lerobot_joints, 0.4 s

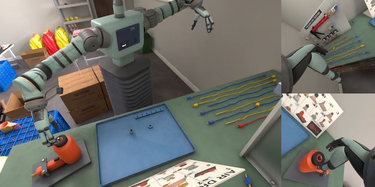R joints -14 70 37 100 88 -86 45, 379 -613 191, 1 1 -100, 91 -42 1, 56, tips 13 5 105, 20 74 106, 5 73 106. L joints 93 85 -55 124 114 -102 94, 455 233 362, 0 0 -100, -100 0 0, 81, tips 13 10 103, 18 -89 104, 3 -90 105. Torso joints 252. Base. Camera 846 -544 609, -61 47 -64, 67 73 -10
{"right_j1.pos": -13.9, "right_j2.pos": 70.2, "right_j3.pos": 37.0, "right_j4.pos": 100.2, "right_j5.pos": 88.3, "right_j6.pos": -86.4, "right_j7.pos": 44.7, "right_grip.pos": 70, "right_thumb_x.pos": 13.0, "right_thumb_y.pos": 4.6, "right_thumb_z.pos": 104.7, "right_index_x.pos": 19.9, "right_index_y.pos": 73.5, "right_index_z.pos": 105.7, "right_middle_x.pos": 5.2, "right_middle_y.pos": 73.4, "right_middle_z.pos": 105.5, "left_j1.pos": 92.5, "left_j2.pos": 84.9, "left_j3.pos": -54.9, "left_j4.pos": 123.6, "left_j5.pos": 114.4, "left_j6.pos": -102.0, "left_j7.pos": 94.2, "left_grip.pos": 100, "left_thumb_x.pos": 12.7, "left_thumb_y.pos": 10.3, "left_thumb_z.pos": 103.3, "left_index_x.pos": 17.8, "left_index_y.pos": -89.1, "left_index_z.pos": 104.3, "left_middle_x.pos": 3.4, "left_middle_y.pos": -89.5, "left_middle_z.pos": 105.2, "t1.pos": 252.2, "forward.pos": 0.0, "left.pos": 0.0, "turn_left.pos": 0.0}

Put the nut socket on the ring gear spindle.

{"right_j1.pos": -13.5, "right_j2.pos": 72.7, "right_j3.pos": 36.4, "right_j4.pos": 103.6, "right_j5.pos": 91.2, "right_j6.pos": -87.5, "right_j7.pos": 46.8, "right_grip.pos": 44, "right_thumb_x.pos": 13.0, "right_thumb_y.pos": 15.9, "right_thumb_z.pos": 104.7, "right_index_x.pos": 19.9, "right_index_y.pos": 63.3, "right_index_z.pos": 105.7, "right_middle_x.pos": 5.2, "right_middle_y.pos": 60.9, "right_middle_z.pos": 105.6, "left_j1.pos": 92.5, "left_j2.pos": 84.9, "left_j3.pos": -54.9, "left_j4.pos": 123.6, "left_j5.pos": 114.4, "left_j6.pos": -101.9, "left_j7.pos": 94.2, "left_grip.pos": 100, "left_thumb_x.pos": 12.7, "left_thumb_y.pos": 10.3, "left_thumb_z.pos": 103.3, "left_index_x.pos": 17.8, "left_index_y.pos": -89.1, "left_index_z.pos": 104.3, "left_middle_x.pos": 3.4, "left_middle_y.pos": -89.5, "left_middle_z.pos": 105.2, "t1.pos": 252.2, "forward.pos": 0.1, "left.pos": 0.0, "turn_left.pos": 0.0}
